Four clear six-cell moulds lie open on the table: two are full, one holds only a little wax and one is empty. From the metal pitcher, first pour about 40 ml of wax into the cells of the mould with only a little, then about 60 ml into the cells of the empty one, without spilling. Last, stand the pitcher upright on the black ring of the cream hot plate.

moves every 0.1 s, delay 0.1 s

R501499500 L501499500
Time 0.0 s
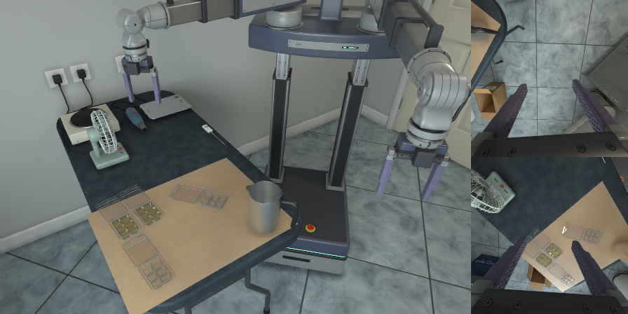C537 R426632493500600500598500479080e447569508 L588632382500600500598500478080e594569407

R502499500
R504499499500501500500
R510499496500504500500
R518499491500507500500 L500499501
R527499486500510500500
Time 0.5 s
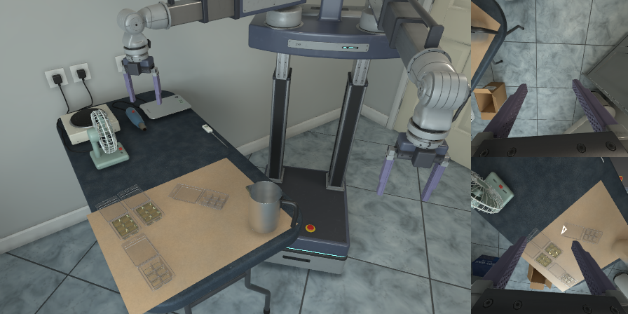C537 R428632492500600500597500476080e448569507 L588632382500600500598500478080e594569407

R534499482500513500497
R537499481500514500500
R538499480500515500500
R539499480500515500500
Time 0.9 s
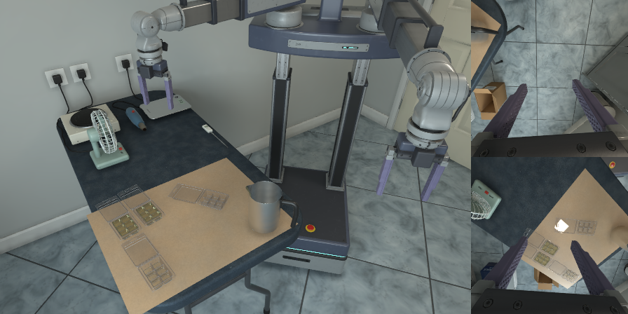C537 R440632485500600501592500461077e459569502 L588632382500600500598500478080e594569407

R539499480499515500500
R539499480499515500500
R539499480500515500497
R539499480500515499500
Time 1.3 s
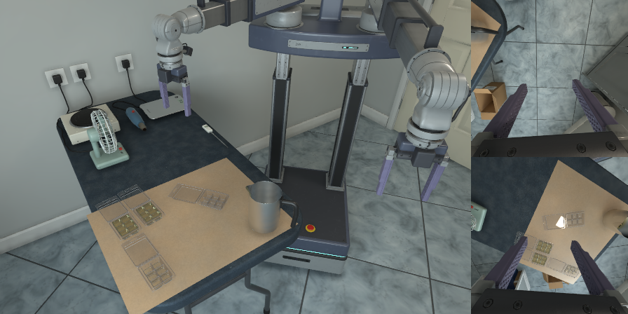C537 R456632477499600500581501442077e473569496 L588632382500600500598500478080e594569407

R538499480500515499495
R538499480499515500500
R539499479499515500500
R539499480500515500500
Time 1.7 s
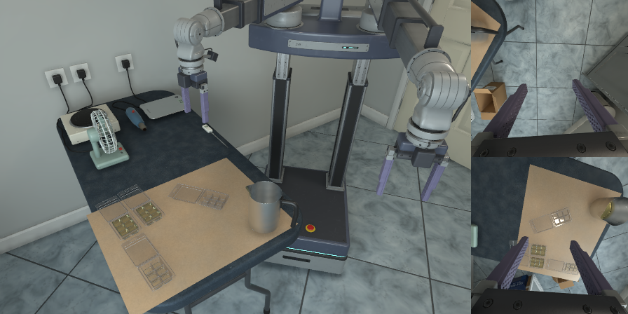C537 R472632468499600501567501426072e486569489 L588632382500600500598500478080e594569407

R539499479500515499500
R539499479500515499500
R540499479499515500497
R540499480499515500500
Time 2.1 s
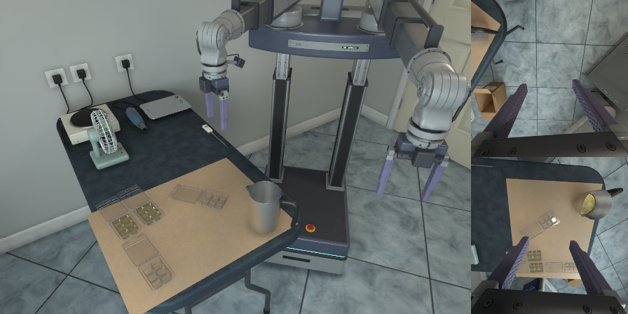C537 R488632459500600501550501413072e498569482 L588632382500600500598500478080e594569407

R540499480499516500500
R540499479500516499500
R541499478500516499500
R541499478500516499500
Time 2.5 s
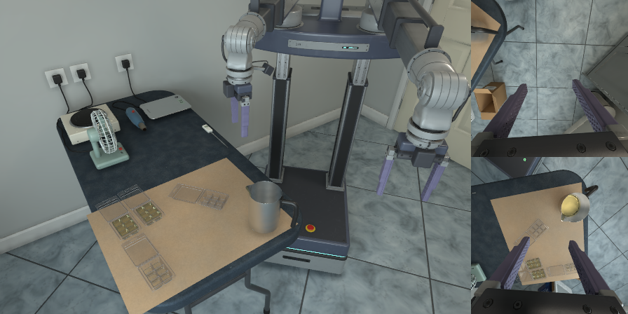C537 R504632450499600500529500404069e511569474 L588632382500600500598500478080e594569407

R541499479500516500496
R541499479500516500500
R542499478499516500495
R543499478499516499500
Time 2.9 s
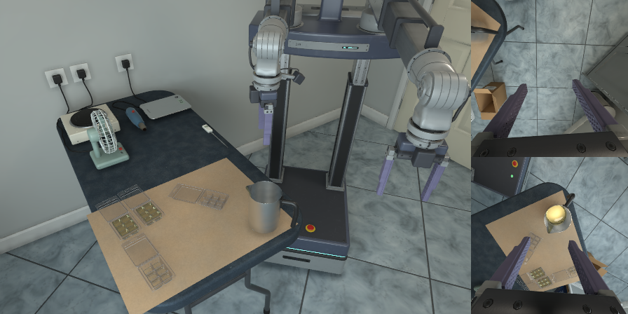C537 R520632441499600501507501400065e525569466 L588632382500600500598500478080e594569407

R543499478500517499500
R543499477500517499500
R543499477500517500500
R540499479499515500497
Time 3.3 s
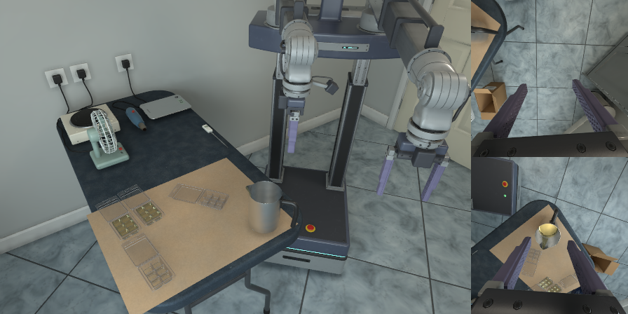C537 R538632432500600501484501401064e539569457 L588632382500600500598500478080e594569407

R534499482499513500500
R524499488500510499500
R514499494500506499500
R506499498
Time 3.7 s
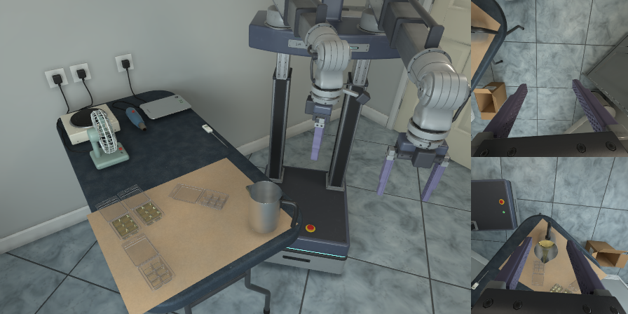C537 R551632424500600500465500406061e551569449 L588632382500600500598500478080e594569407

hold
R500499501500500500500
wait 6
L500499501
R500501501 L500501501
R500505501e500507501 L500505501e500507500
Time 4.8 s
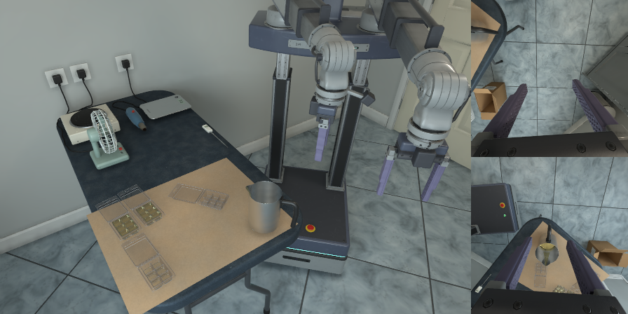C537 R553632423500600500463500407061e552569448 L588632382500600500598500478080e594569407

R500511501e500512501 L500511500e500512500
R500515501e500516501 L500515500e500516500
R500520501e500520501 L500520501e500520500
R500523501e500523500 L500523501e500523501
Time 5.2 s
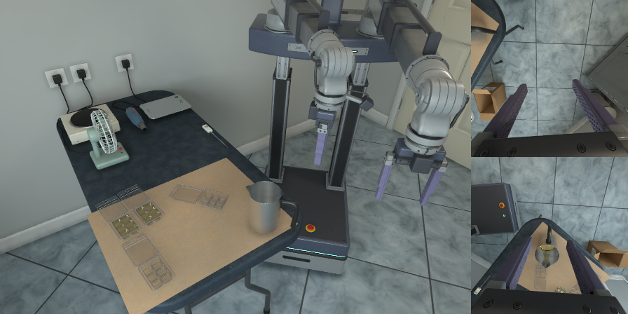C537 R553636423500600500463500407061e552574448 L588636382500600500598500478080e594574407

R500527501e500524500 L500527501e500524500
R500529501e500524500 L500529501e500524500
R500529501e500524500 L500529501e500524500
R500528501e500523500 L500528501e500523500
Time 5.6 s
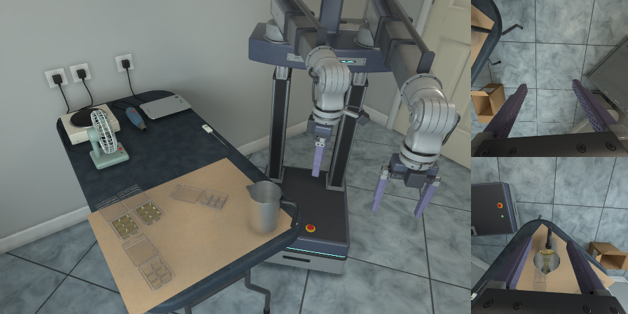C537 R553646423500600500463500407061e552583449 L588646382500600500598500478080e594583407

R499529500e500524500 L500529500e500524500
R499529500e500523500 L500529500e500523500
R500529501e500523500 L500529501e500523500
R500529501e500523501 L500528501e500523501
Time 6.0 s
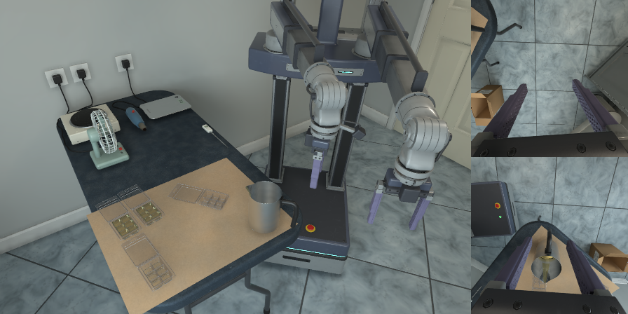C537 R553656423500600500463500407061e552593448 L588656382500600500598500478080e594593407

R500529501e500523500 L500528501e500523500
R500529500e500523500 L500528501e500523500
R500529501e500524500 L500529501e500524500
R500529501e500523500 L500528501e500523500
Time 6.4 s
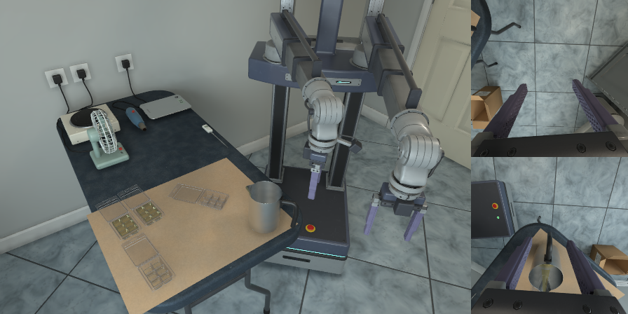C537 R553666423500600500463500407061e552603448 L588666382500600500598500478080e594603407

R500528501e500523500 L500528500e500523500
R500530500e500524500 L500530500e500524500
R500529500e500523500 L500529501e500523500
R500530501e500523500 L500529501e500523500
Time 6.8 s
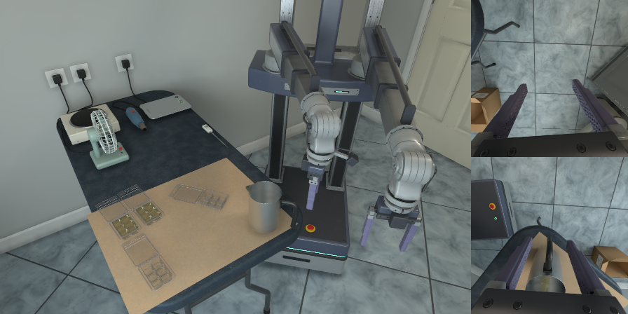C537 R553676423500600500463500407061e552613448 L588676382500600500598500478080e594613407

R500528501e500524501 L500528501e500524500
R500529501e500524501 L500529500e500524500
R500528501e500523500 L500528501e500523500
R500529501e500523500 L500529501e500523500
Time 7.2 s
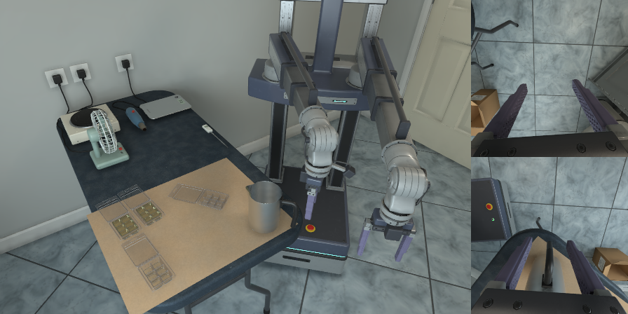C537 R553686423500600500463500407061e552623448 L588686382500600500598500478080e594623407

R500528500e500524500 L500528501e500524500
R500527500e500524500 L499527500e500524500
R500525501e500524500 L499524500e500524500
R500520501e500521501 L500519501e500521500
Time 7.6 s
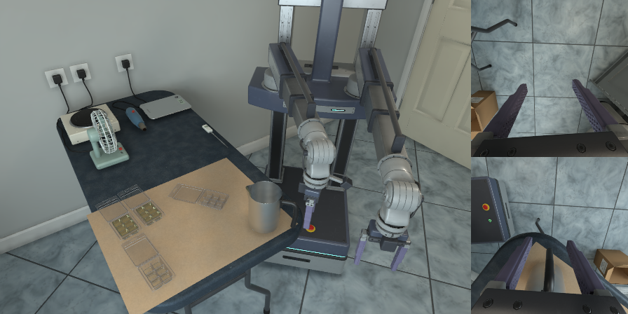C537 R553696423500600500463500407061e552633448 L588696382500600500598500478080e594633407

R500513501e500514500 L500513501e500514500
R500506500e500507500 L500505501e500507500
hold
hold
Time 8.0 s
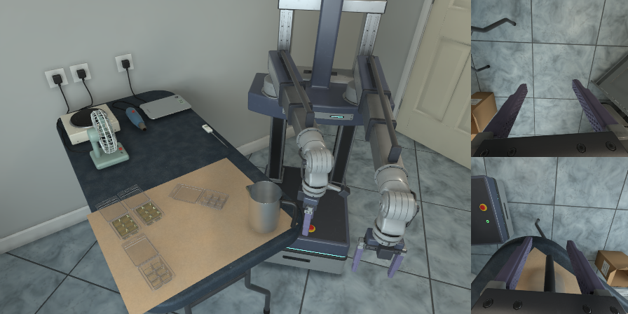C537 R553703423500600500463500407061e552640448 L588703382500600500598500478080e594640407

hold
R498499502
R494499503500500500488
R487499505500501500500
R481499507500501500477
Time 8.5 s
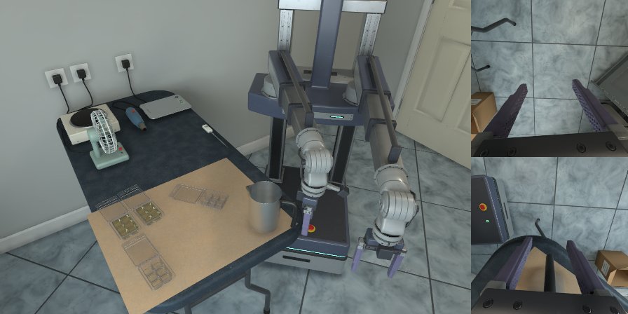C537 R552703424500600500463500407061e551640449 L588703382500600500598500478080e594640407

R478499509500501500500
R478499509500501500488
R484499507
R492499504
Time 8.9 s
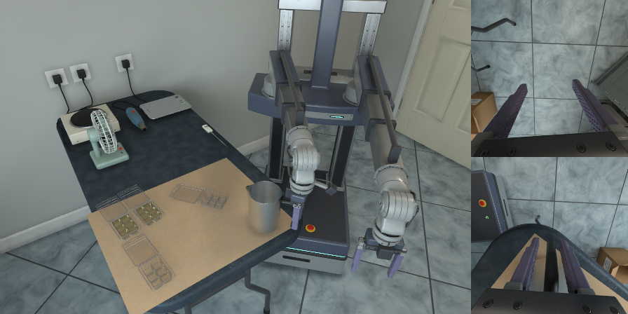C537 R544703427500600500462500408036e544640452 L588703382500600500598500478080e594640407

R497499502
hold
R500499500500500500464
R500499500
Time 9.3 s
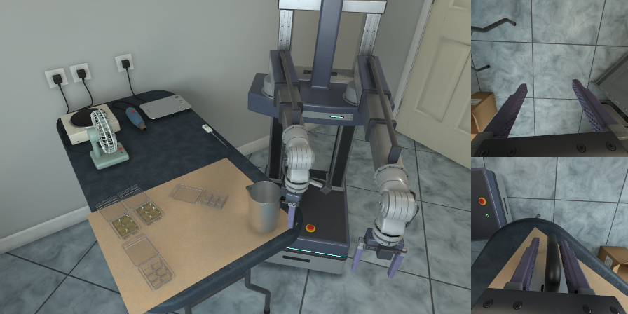C537 R542703428500600500462500408036e542640453 L588703382500600500598500478080e594640407

hold
hold
hold
hold
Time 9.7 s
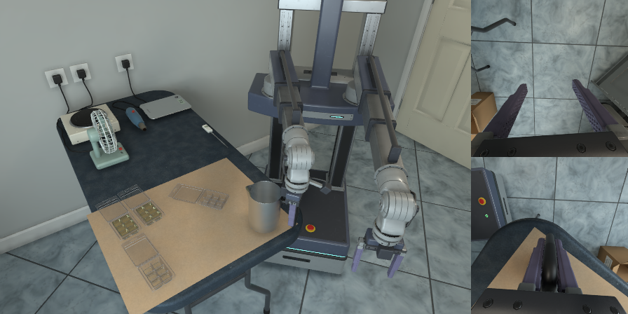C537 R542703428500600500462500408016e542640453 L588703382500600500598500478080e594640407

hold
hold
hold
hold
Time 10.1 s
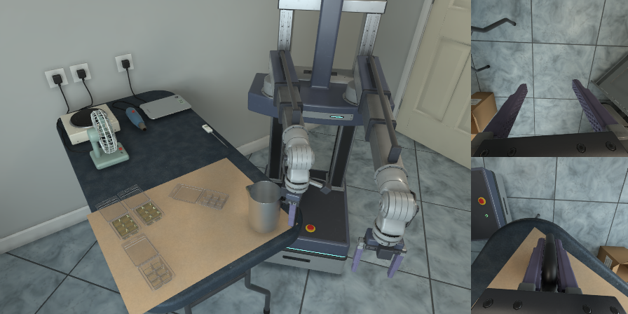C537 R542703428500600500462500407016e542640453 L588703382500600500598500478080e594640407

hold
hold
R500496501 L500496500
R500490501e501491501 L500490500e500491500
R500481501e501483501 L500481501e500483500
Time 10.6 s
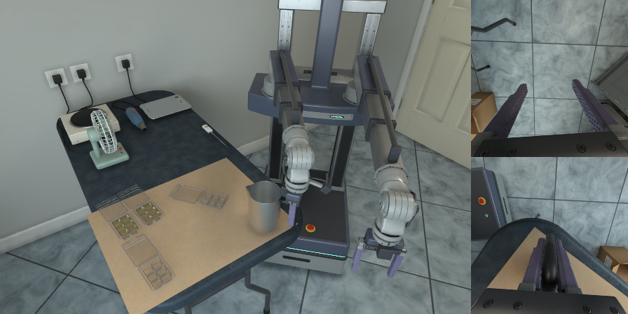C537 R542702428500600500462500407016e542640453 L588702382500600500598500478080e594640407

R500475501e502477500 L500475501e500477500
R500473501500500502500e503476500 L500474501e500476500
R500478501e502480500 L500479501e500480500
R500487501 L500488501
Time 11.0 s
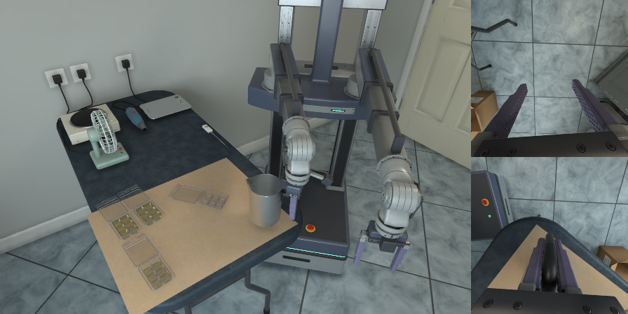C537 R542694428501600500462500408016e542631453 L588694382500600500598500478080e594631407

hold
hold
hold
hold
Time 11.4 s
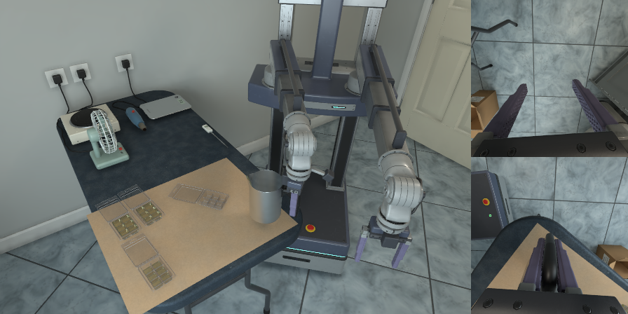C537 R542692428501600500462500408016e542629453 L588692382500600500598500478080e594629407

R499497501501500502500
hold
hold
hold
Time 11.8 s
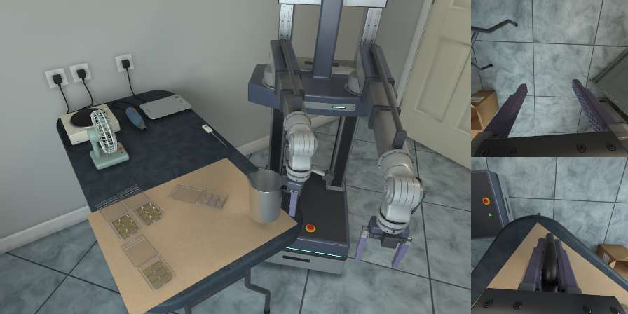C537 R542692428500600501462500408016e542629453 L588692382500600500598500478080e594629407

hold
hold
hold
R500497501
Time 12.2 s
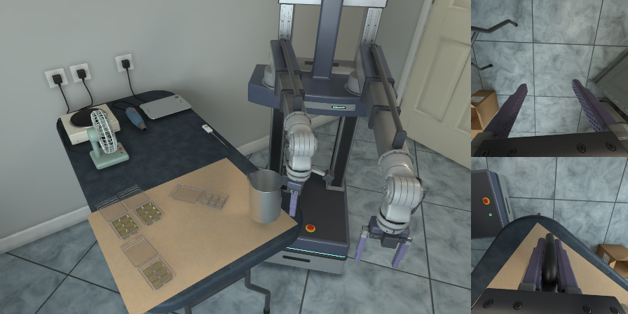C537 R542692428500600501462500408016e542629453 L588692382500600500598500478080e594629407

hold
hold
hold
hold
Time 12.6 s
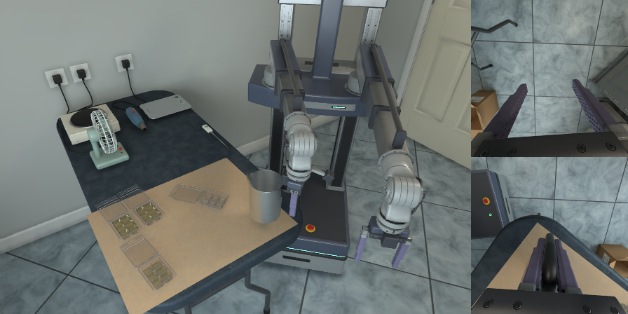C537 R542692428500600500462500408016e542629453 L588692382500600500598500478080e594629407

hold
hold
hold
hold
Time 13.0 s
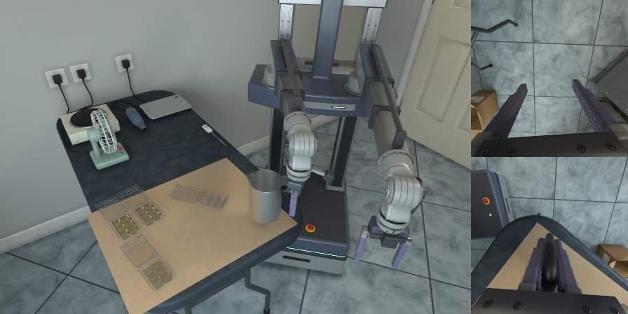C537 R542692428500600500462500408016e542629453 L588692382500600500598500478080e594629407

hold
hold
hold
hold
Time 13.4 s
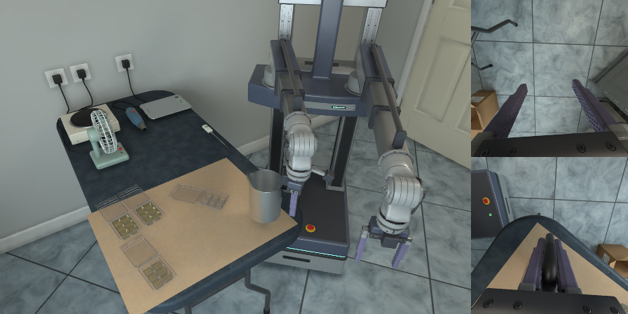C537 R542692428500600500462500408016e542629453 L588692382500600500598500478080e594629407

hold
hold
hold
R499497500
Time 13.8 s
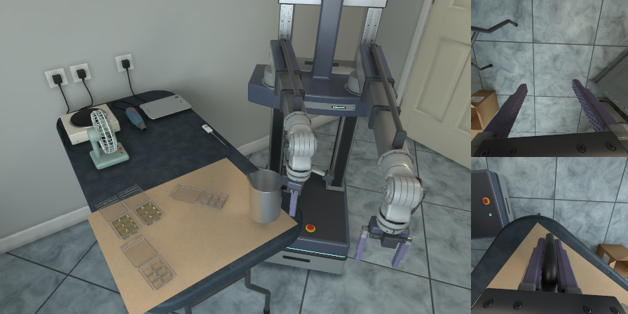C537 R542692428500600500462500408016e542629453 L588692382500600500598500478080e594629407

R497497499
R491497497500501501500
R484497494500503500500
R475497489499505499500
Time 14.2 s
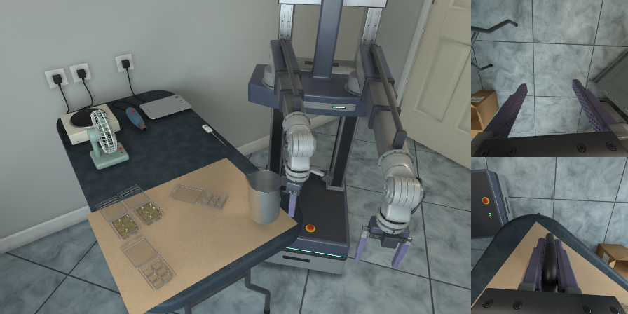C537 R540692427500600500461500408016e541629452 L588692382500600500598500478080e594629407

R468497484499506498500
R463496478498507497500
R462496474497507496500
R462495471496508495500
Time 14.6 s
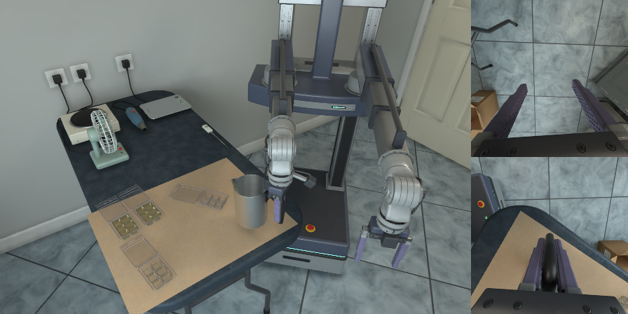C537 R529692421505600498454500411016e529629447 L588692382500600500598500478080e594629407

R465494469496508494500
R467493467495508493500
R468492465494508492500
R470490464493507491500
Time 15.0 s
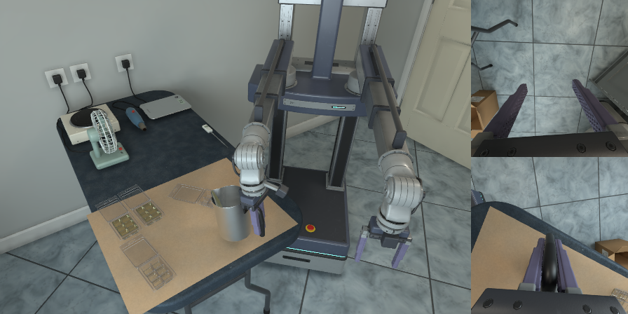C537 R514691408515598490445500417016e510629438 L588692382500600500598500478080e594629407

R472489464493507491500
R472487462492507491500
R473486461492507491500
R474484461492507491500
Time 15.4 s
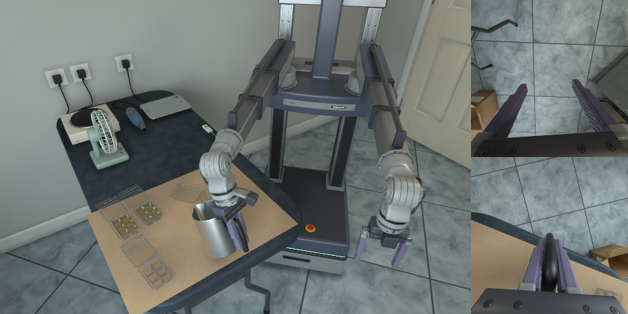C537 R502688392528593477436500423016e493629431 L588692382500600500598500478080e594629407

R474482461491507491500
R473480461490507491500
R473478461490506491500
R474477461490506491500
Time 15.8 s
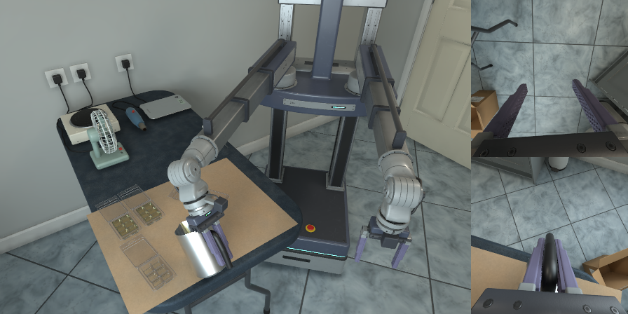C537 R491682376538584461429499429016e477629424 L588692382500600500598500478080e594629407

R474476462490506491500
R475476466490506492500
R477477470491505493500
R482481478493504495500
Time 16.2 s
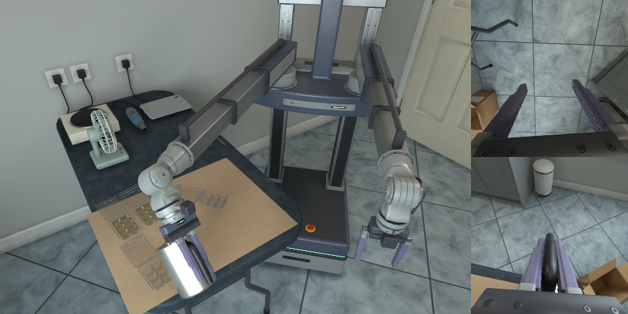C537 R480673360546570445424499435016e463629417 L588692382500600500598500478080e594629407

R487484483496503496500
R492490491498502498500
R496494497
R499496500
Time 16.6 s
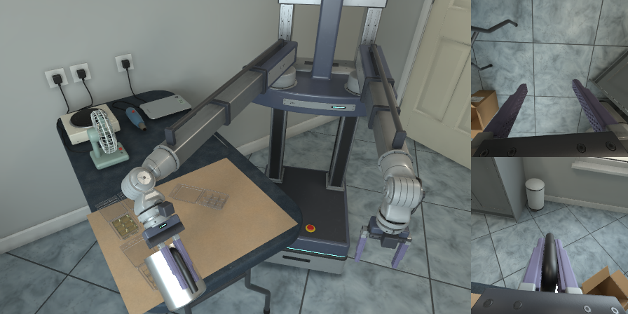C537 R474668352548561437421500439016e456629414 L588692382500600500598500478080e594629407

R500496501501500501500
hold
hold
hold
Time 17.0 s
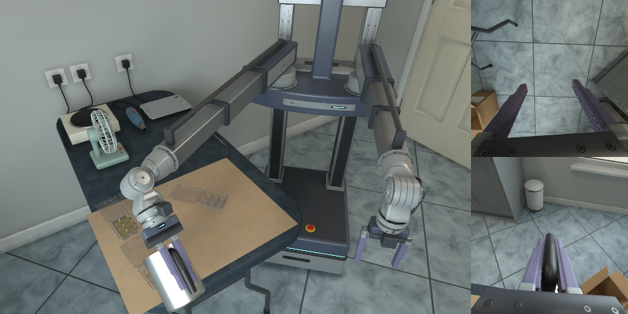C537 R474668352548561437421499439016e455629414 L588692382500600500598500478080e594629407

R500502502501500500500e499504499 L501502501e500504500
R500509502e499512499 L501510501e500512500
R500517501e499519499 L501518501e500519500
R501520501e500522499 L501520500e500522500
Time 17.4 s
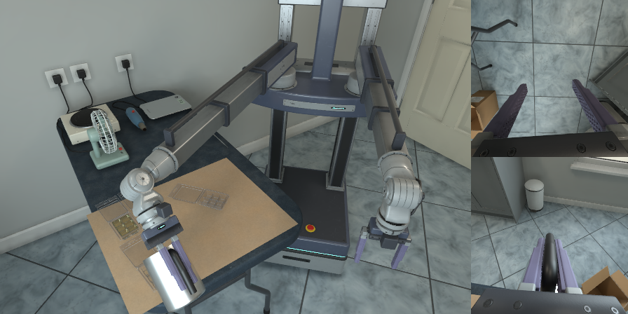C537 R474669352548561437421500439016e455631414 L588694382500600500598500478080e594631407

R501516501e500518499 L500516500e500518500
R501508501e500510499 L500508501e500510500
hold
hold
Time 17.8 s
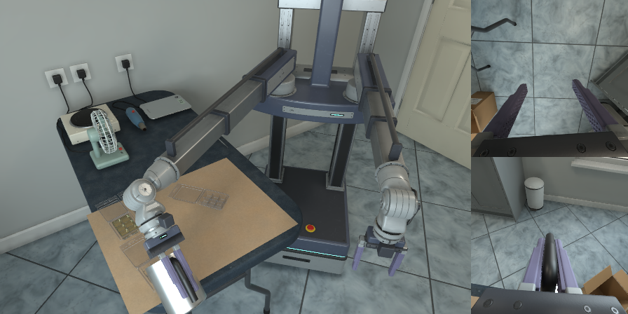C537 R474676352548561437421500439016e455638414 L588701382500600500598500478080e594638407

hold
hold
hold
hold
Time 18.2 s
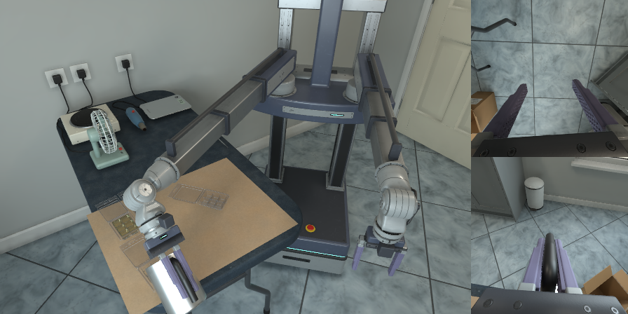C537 R474676352548561437421500439016e455638414 L588700382500600500598500478080e594638407

hold
hold
R500498502
R499496501500500500500
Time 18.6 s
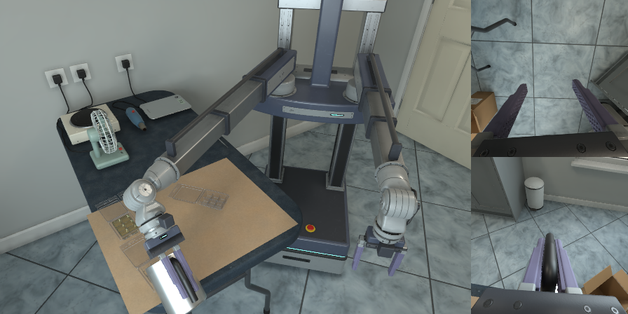C537 R474676352548561437421500439016e455638414 L588700382500600500598500478080e594638407

R498494501499500499500
R498491500498500498500
R498490500497500498500
R498489500496500498500
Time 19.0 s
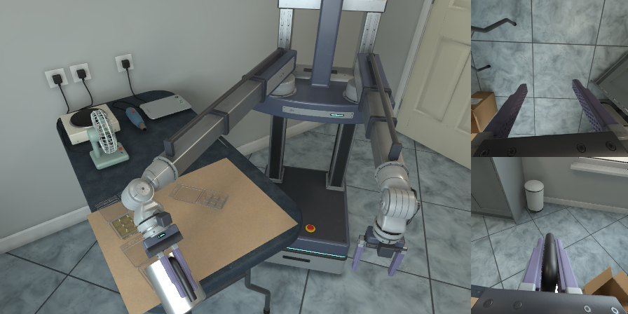C537 R473675352550558436421501439016e454638414 L588700382500600500598500478080e594638407

R498488500496500498500
R498488501496500497500
R498488502497500497500
R499489502497500498500
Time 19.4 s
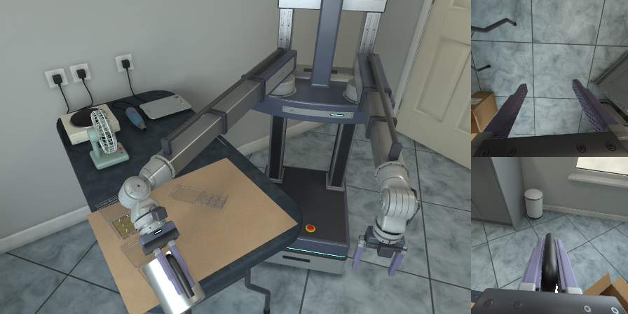C537 R472671351552552432421500439016e452638416 L588700382500600500598500478080e594638407

R500491502498500499500
R500494502499500499500
R500495502
R500496501500500500500
